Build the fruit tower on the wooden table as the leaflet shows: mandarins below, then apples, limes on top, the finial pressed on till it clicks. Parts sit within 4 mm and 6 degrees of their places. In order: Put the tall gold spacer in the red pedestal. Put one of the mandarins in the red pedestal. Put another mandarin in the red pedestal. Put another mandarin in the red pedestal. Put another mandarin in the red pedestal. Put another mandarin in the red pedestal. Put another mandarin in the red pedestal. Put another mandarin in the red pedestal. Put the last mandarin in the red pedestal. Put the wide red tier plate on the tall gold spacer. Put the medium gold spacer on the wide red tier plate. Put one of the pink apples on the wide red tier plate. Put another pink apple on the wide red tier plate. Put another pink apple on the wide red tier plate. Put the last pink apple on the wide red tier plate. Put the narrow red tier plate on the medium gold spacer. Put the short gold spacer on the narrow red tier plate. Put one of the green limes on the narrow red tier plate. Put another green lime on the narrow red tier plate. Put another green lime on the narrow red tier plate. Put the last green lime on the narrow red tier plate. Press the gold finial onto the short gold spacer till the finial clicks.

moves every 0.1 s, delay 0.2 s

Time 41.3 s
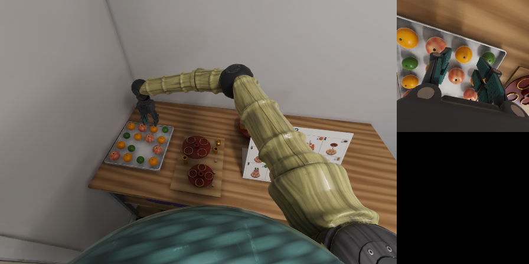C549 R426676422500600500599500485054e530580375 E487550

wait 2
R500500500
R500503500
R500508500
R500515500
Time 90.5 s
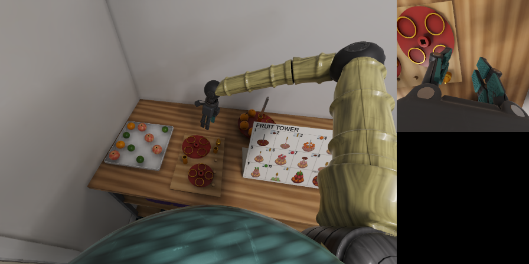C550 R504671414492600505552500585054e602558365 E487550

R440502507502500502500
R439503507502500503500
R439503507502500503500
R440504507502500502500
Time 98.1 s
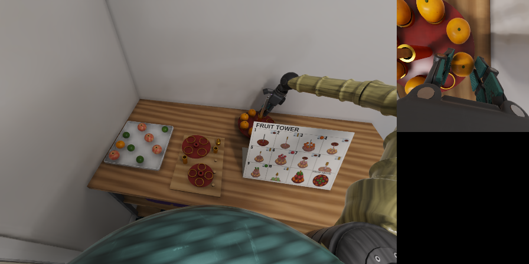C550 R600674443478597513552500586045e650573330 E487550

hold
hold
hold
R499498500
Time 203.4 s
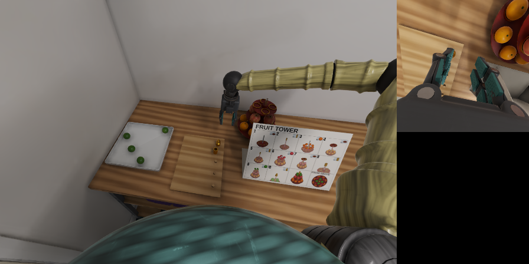C550 R531660399502600503599498485048e630557348 E487550

R480537467498500502500e477496515
R486529472e480497512
R491519480499500501500e487498508
R495510487e493499504
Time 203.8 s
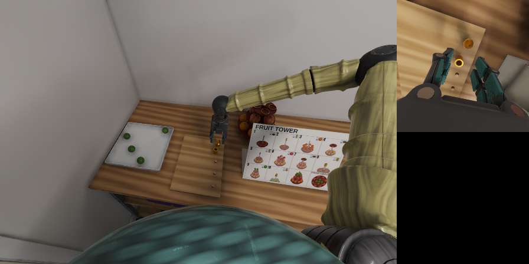C550 R522677385501600501599500485048e620556355 E487550

R498504494e496499502
hold
hold
hold
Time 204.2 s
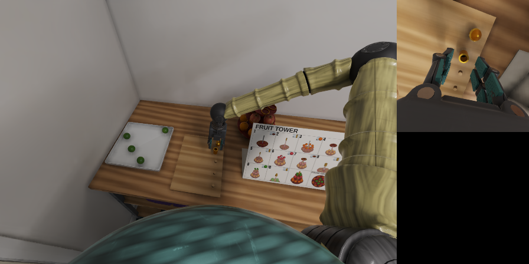C549 R521680382500600501599500485048e617555357 E487550

R500504500499500500500
R501508500
R501515500
R501519499
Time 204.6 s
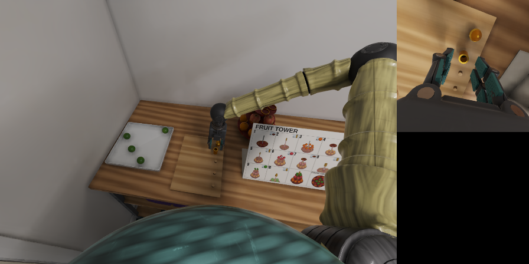C549 R521681382500600500599500485048e617556357 E487550

R501520499
R500516500
R499510499
R499506499500500500460
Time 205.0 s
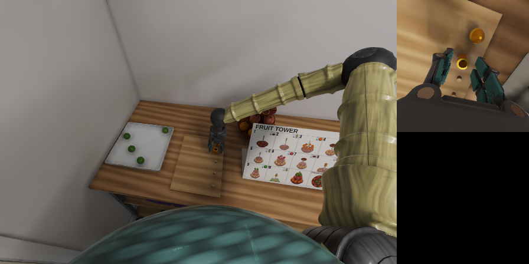C550 R521689382500600499599500485048e615560359 E487550

R500502500500500500460
R500500500500500500460
R500499500500500500475
hold
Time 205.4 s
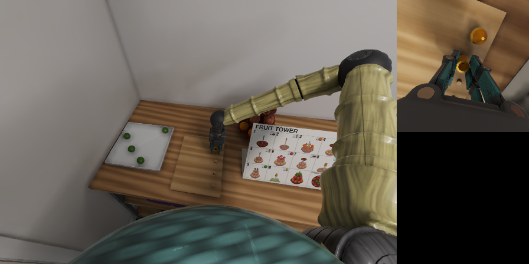C549 R521691382500600499599500484022e615561359 E487550

hold
R499499500
R499494500
R500488500
R503479501
R507471503
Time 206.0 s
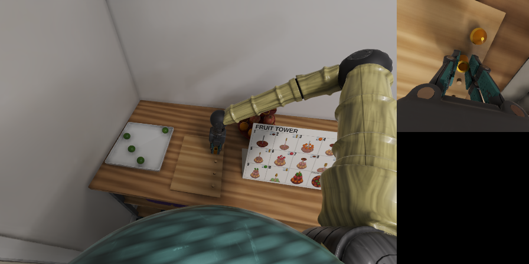C550 R521689382500600499599500485022e615560358 E487550

R517464509e524485483
R527462514
R535461518
R539460521
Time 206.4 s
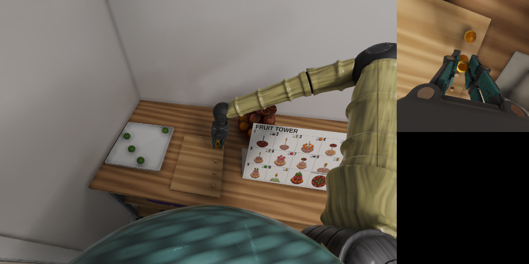C549 R527676385500600500599500485022e625553352 E487550

R541459522
R541459523
R541460522
R540460522e524496474
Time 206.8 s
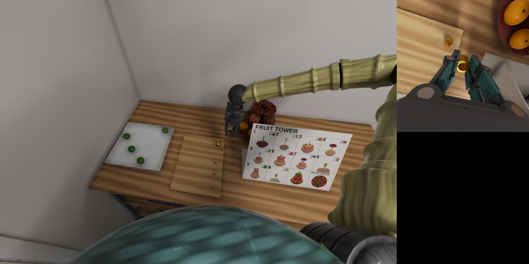C549 R543659394499600500599501485022e639548339 E487550

R541460523
R542461523
R543464524
R544467525
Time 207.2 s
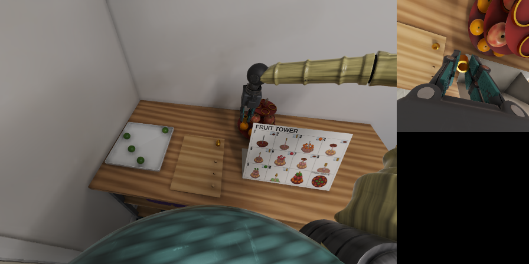C550 R561641404499600499599501485022e649546328 E487550

R545472525
R544477523
R534484518
R521489512
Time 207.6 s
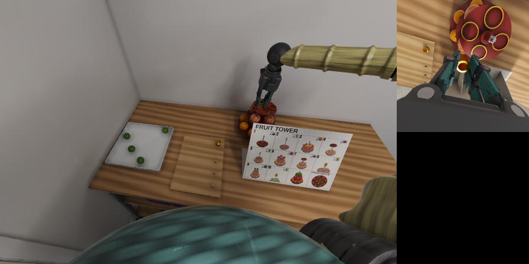C549 R580628414499600499599500485022e654545321 E487550

R509494506
hold
R499499500
hold
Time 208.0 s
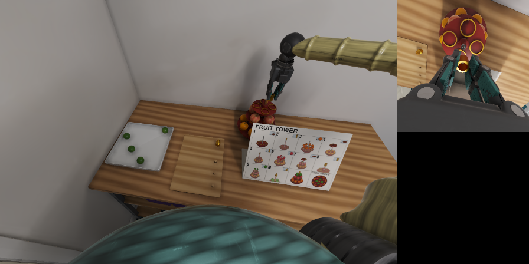C550 R589624418500600499599500485022e654545320 E487550

hold
R499500504
R498500509
R498501513
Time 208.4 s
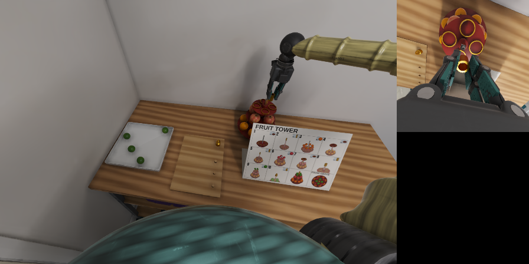C550 R589624419500600499599500485022e654545321 E487550

R497503514
R498505511
R499507505
R499508501
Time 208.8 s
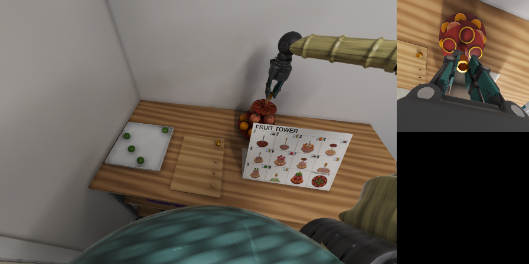C550 R588626424500600499599500485022e650544325 E487550

R499508500
R499506500e501506501
R499503499
hold
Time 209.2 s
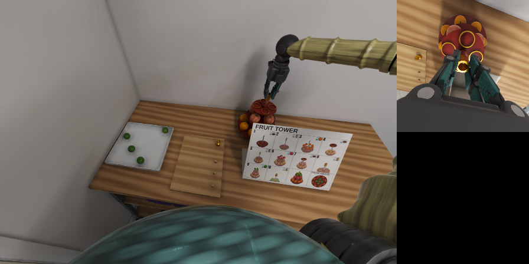C549 R588629425500600499599500485022e650545326 E487550

hold
R499499500
hold
hold
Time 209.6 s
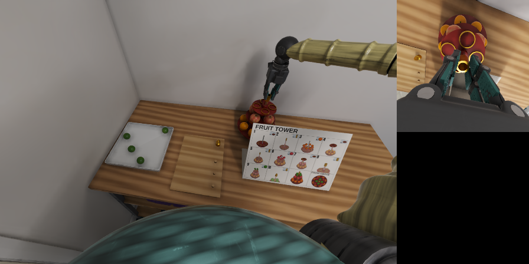C550 R588630425500600499599500485022e650546326 E487550

R500502499
R500505499
R499509500
R499512500
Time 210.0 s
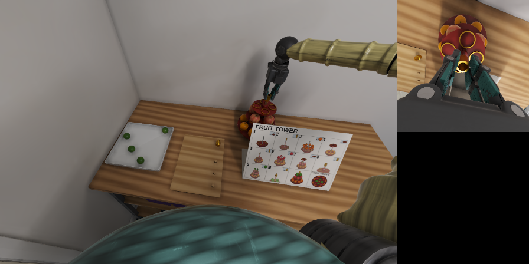C549 R588631425500600499599500485022e650546326 E487550

R499512500
R500510499
R500506499
R499503499500500500526
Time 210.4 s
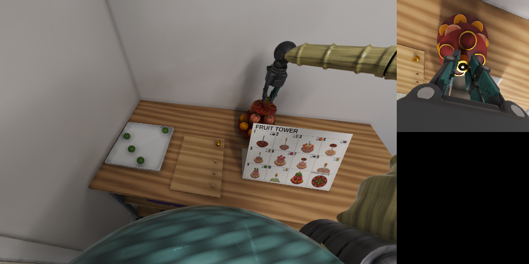C550 R588636425500600499599500485022e650548327 E487550

R499501500
hold
hold
R499498499
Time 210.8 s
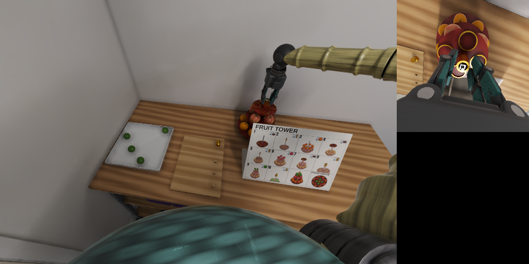C550 R588637425500600499599500485048e649548327 E487550

R499492499
R497484500
R488475500
R477470498
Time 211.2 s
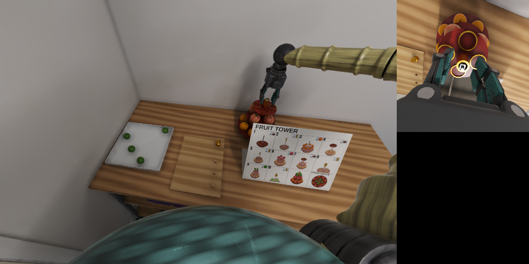C550 R588635425500600499599500485048e650547327 E487550

R461472498
R449479498
R442492498
R441505498
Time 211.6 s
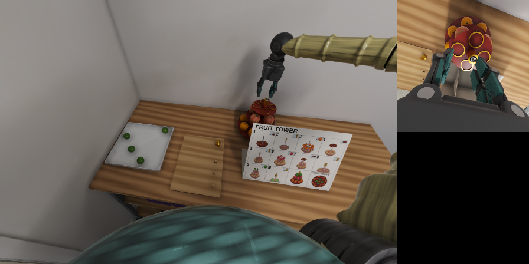C549 R576624425500600499599500485048e644540331 E487550

R442517497e469497528
R443525497e468502529
R443528497e466504529
R442528498
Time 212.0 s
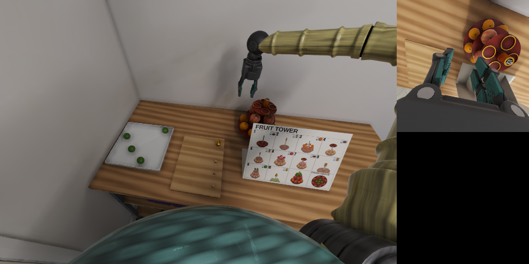C549 R551627424501600499599499485048e630538343 E487550

R442528497
R442528497
R442528497
R442529497
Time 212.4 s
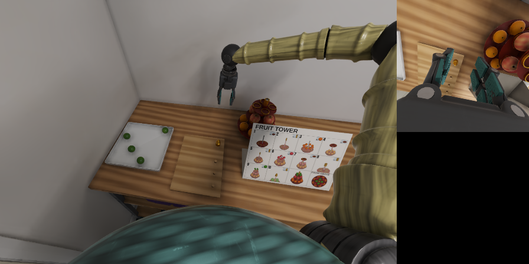C550 R526640422501600499599499485048e612539356 E487550

R443529498
R442529497
R443528498e453518520
R443528498e452521518
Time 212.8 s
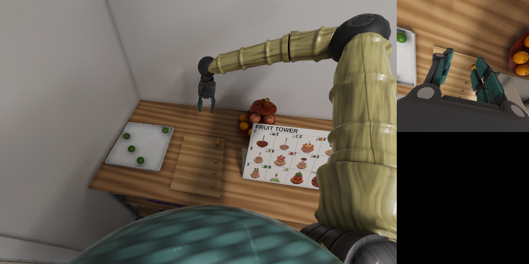C549 R502652421501600498599499485048e591544366 E487550

R443529498
R442529497
R443528498
R443528498
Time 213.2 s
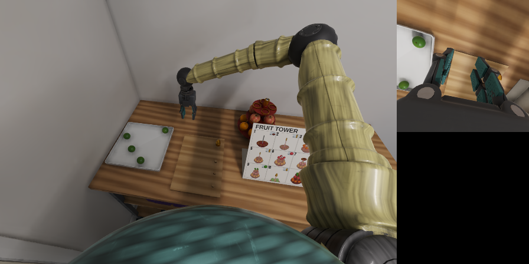C550 R477664420501600498599499485048e569553374 E487550

R445528498502500501500
R450525498
R463518499
R475512499
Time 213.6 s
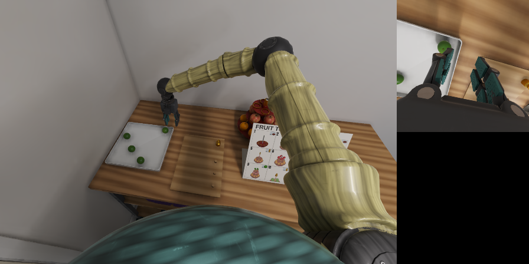C550 R453676419500600499599499485048e547563376 E487550

R489506500
R497502500
hold
hold
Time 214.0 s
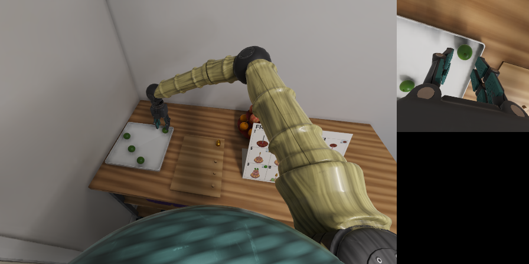C549 R444681418500600500599500484048e541566376 E487550

hold
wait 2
R501500500
hold
hold
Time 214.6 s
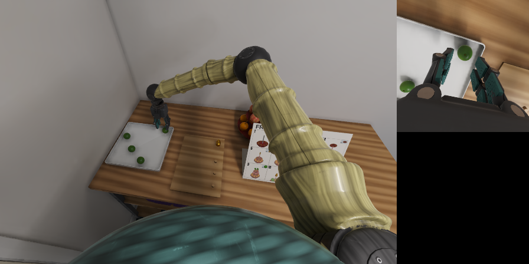C549 R444681419500600500599500485048e541566376 E487550

hold
R500504500
R500509499
R500516499
R500521499
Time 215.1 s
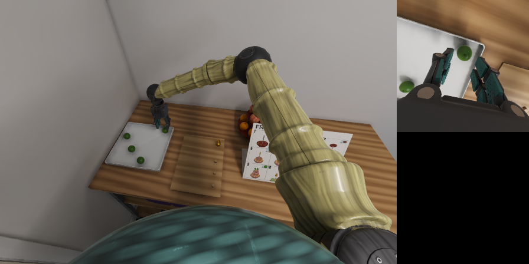C549 R444682419500600500599500484048e541567376 E487550

R500522498
R500519498
R500512500500500500500
R500507500500500500487
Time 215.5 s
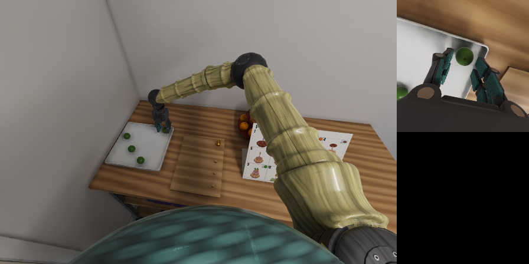C550 R444691418500600500599500484048e539573376 E487550

hold
R500501499
hold
R500499499
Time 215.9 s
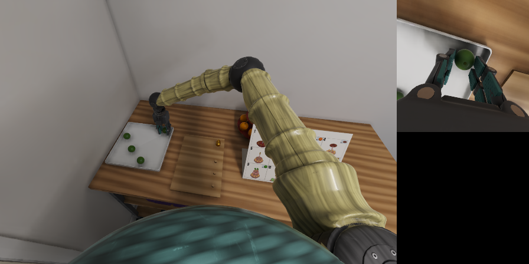C549 R444693418500600500599500484039e538574376 E487550

R500494500500500500495
R500485500
R502473500
R507465499
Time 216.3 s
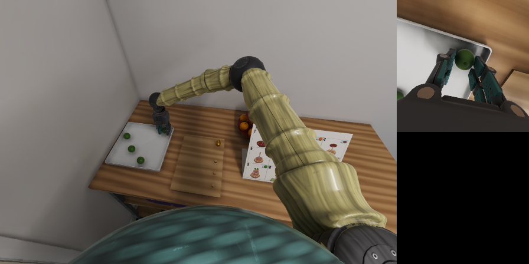C550 R444692418500600500599500484038e539572376 E487550

R520464499
R535468499
R549473498
R558477497
